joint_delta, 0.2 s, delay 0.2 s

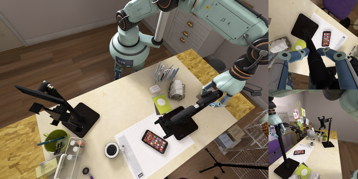R joints -54 39 54 -15 79 101, 412 492 370, 17 -4 -99, 69 -71 14, 19, tips 0 -18 145, 15 9 146, -14 7 146. Torso joints 291. Camera 722 208 827, -50 -7 -87, -26 96 7

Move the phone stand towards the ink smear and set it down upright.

R496493446499558489502t500528483i465480470m533482471
